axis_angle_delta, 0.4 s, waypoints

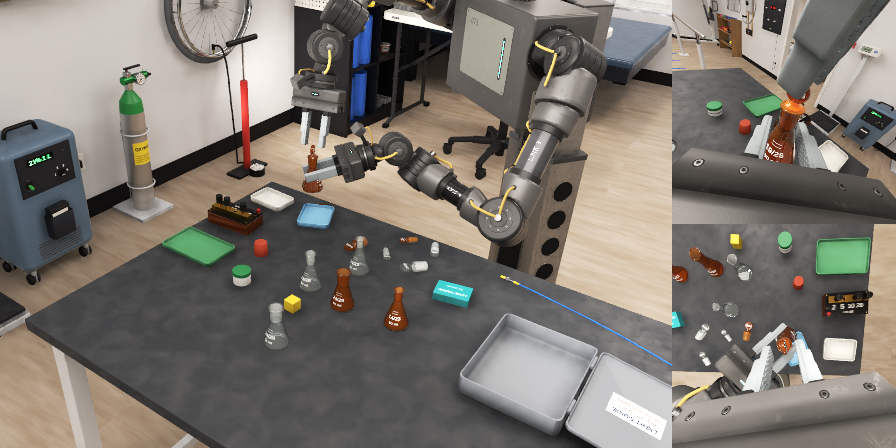R 618 101 236, 18 19 -96, 74 -67 1, 32. L 627 103 157, 95 -19 -26, -19 -98 0, 34. Camera 1059 1410 831, -31 -80 -51, -94 34 3

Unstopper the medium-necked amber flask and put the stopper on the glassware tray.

right position: 0.2 0.3 -1.5; rotation: 0.08 -0.19 -0.98 0.4
left position: 0.0 0.0 0.0; gripper: 3.1
